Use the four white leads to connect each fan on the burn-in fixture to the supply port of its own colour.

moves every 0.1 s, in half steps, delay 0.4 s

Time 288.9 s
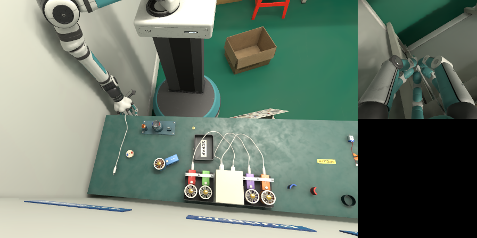C567 R397750355519590460505459409017t500484647i516495646m510513646r490513647l484495646e393593385

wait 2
Rt500504500i497501500m498498500r502497500l503501500
Rt500506500i496502500m497497500r503495500l504501500
Ri495502500m497496500l504501500
Rt500506499i495502500m497496500r503495499l505501500
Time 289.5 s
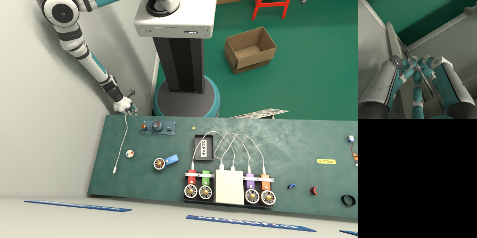C567 R397750355519590460505459409017t500484647i516495646m510513646r491513647l484495646e393592385

Rt500506499i495501500m497496500r504495499l505501500
Rt500506500i494502500m496495500r504494501l505502500
Rt500507499i492502501m495494501r505493501l507502500
Rt500508499i491503500m495492500r505492499l509502501
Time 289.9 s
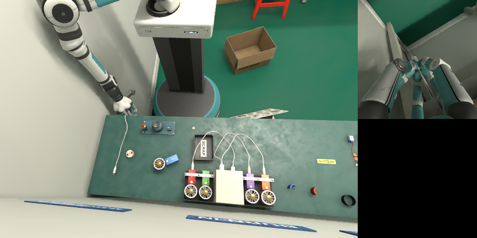C567 R396750355519590460505459409008t500489647i512496647m507510647r493510647l488496647e393592385

Rt500509498i489503498m494491498r505492497l510503499
Rm494491496r505492496l511503496
Rt500509496
Rt500512494i487504493m491488493r508487493l515504493
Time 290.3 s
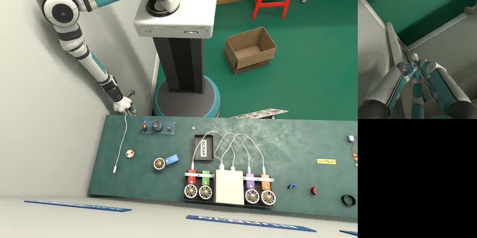C567 R396750355519590460505459409004t500491650i511497651m506509651r495508651l489497651e393592385

hold
Rt500510495i488503495m492489494r507488494l513503494
hold
hold
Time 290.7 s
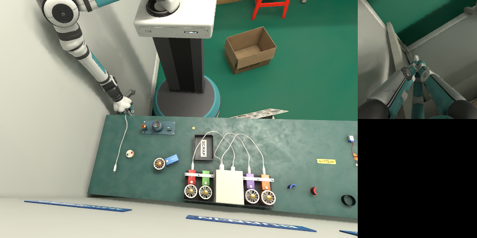C567 R396750355519590460505459409002t500493650i508498651m506508652r496509651l490498651e393592385

hold
Rt500511495i487503494m490488493l514503494
Ri486503494m490487493
Rr507487494
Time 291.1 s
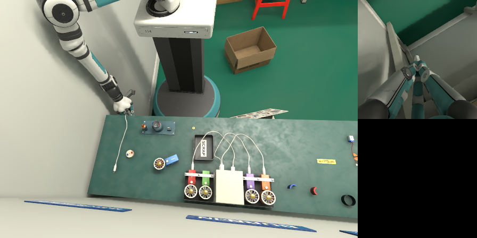C567 R396750355519590460505459409003t500493650i509499651m507509652r496509651l491499651e393592385

Rt500512494r507487493l515503493
Ri485504493m490487492
Rr508487493
R507488505
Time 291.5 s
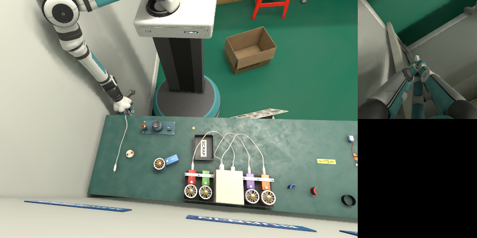C567 R396750355519590460505459409002t500493650i509498651m507509652r496508651l490498652e393592385

R518468509500500496500m489486492
R526448515499498493500i484504492r508487493l516504492
R531436519497498490500l517504492
R534424516496496490500t500513494r508487493
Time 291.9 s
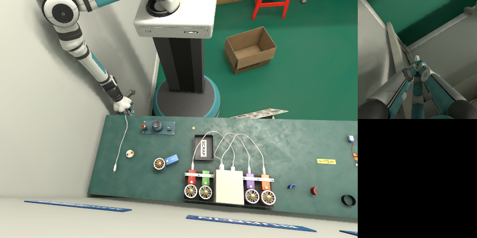C567 R397749355519590460505459409001t500493650i509498651m507509652r496508651l490498652e393591385

R532414511496494490500
R530406506495492491500i483505492m489486492
R528402500493492495500t500514493i482505491m488485491r510485492l519505491
R524400494493490497500t500515492i480506490m487483490r511484490l520505490
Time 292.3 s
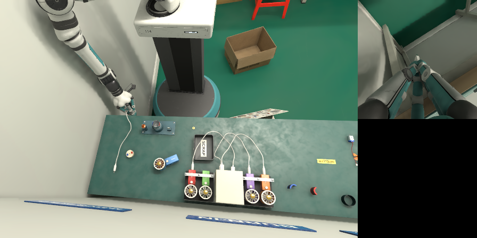C567 R402738358524588460503458410001t500493650i509498652m506508652r496507651l490498652e394583387

R517400485492486499500t500513494i483505492m489486492r509486493l517505492
R509402471490484503500l516504492
R499408459491482505500l517504492
R492412449491480507500t500514493i482505491m488485491r509486492l518505491
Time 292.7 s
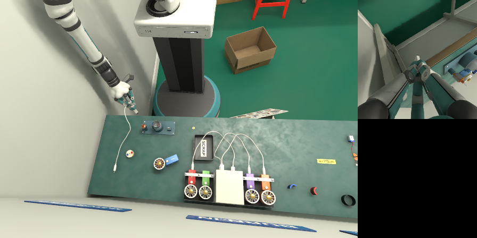C567 R409717359530585457506454412001t500494650i509498652m506508652r496507651l490498652e400565392

R486416445490478509500t500515492i481506490m487484490r510485491l519505490
R483418439489478511500t500516492i479506489m486483489r511483490l521506489
R482420439491478511500t500517491l522506488
R482420439491480511500t500516492i480506490m487484490r511484491l521506490
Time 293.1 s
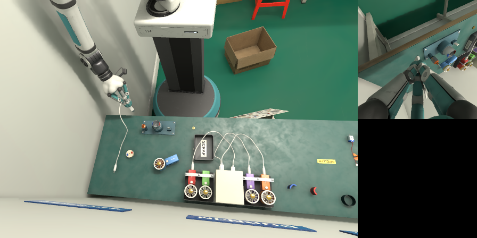C567 R410696351533584456519449416001t500493650i509498652m507508652r496507651l490498652e413548396

R483418439492480514500t500513494i484505492m489487492r508488493l517505492
R483418441492480514500
R483418441494480515500t500514493i483505491m489486491r509486492l518505491
R483418441496482516500t500515492i481506490m488484490r510485491l519505490
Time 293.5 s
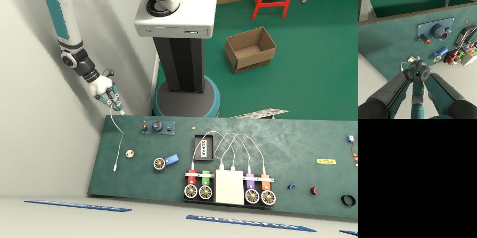C567 R406677336533583456538445425000t500493650i509497652m506507652r496507651l490497652e426538399

R486416443496484516500t500516492i480506490m487483490r511484491l521506490
R486412449496486516500i479507489m486482489r512483490l522506489
R488408454496486516500
R490404461498486516500
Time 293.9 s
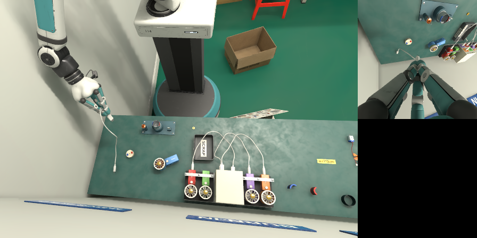C567 R402659323530585457555448434000t500493650i509497651m506507651r496507651l490498651e434533401

R491402468499488519500
R492400473499492519500
R493400475497494518500
R499400476498492521500
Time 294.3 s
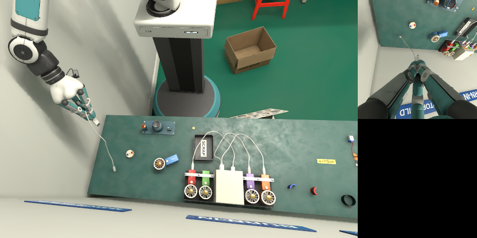C567 R399640312524588459568454442000t500493650i509497651m506507651r496506651l490497652e440530404

R506402474500492522500
R529412477502488522500
R557430482506482524500
R584454491509478521500
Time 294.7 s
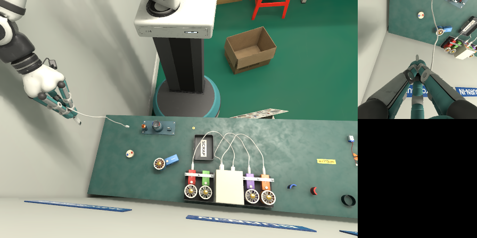C567 R397621307514590459576463446000t500493650i509497651m506507651r496506651l490497652e445527407

R597476496511476520500
R601490500510474519500
R603494501510472517500
R603494501510472517500
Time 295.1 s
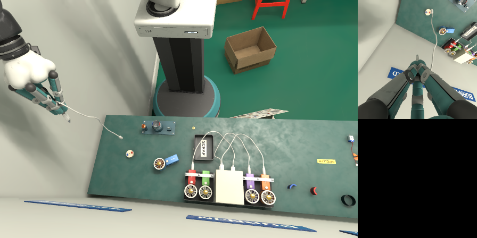C567 R406604302503593462587479455000t500493650i509497651m506507651r496506651l490497652e453525412

R603496501508472518500
R602496503505470519500
R602494503505470519500
R601496506505470519500
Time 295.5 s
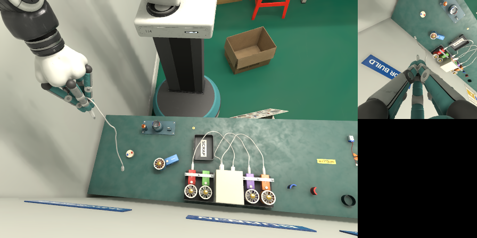C567 R428602302496595470596495472000t500493650i509497651m506507651r496506651l490497652e460523416

R601500513503470519500
R599502521503470520500
R598506529503470520500
R596508534503470520500
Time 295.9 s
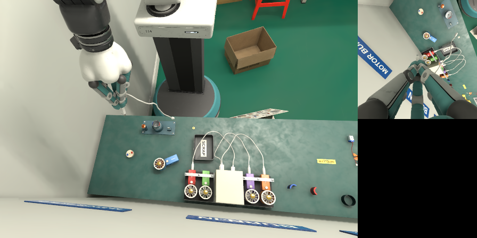C567 R453601302486595472599513496000t500493650i509497651m506507651r496506651l490497652e465522420

R593510537501468520500
R592510539500466522500
R594512540500466522500
R594512540498466521500
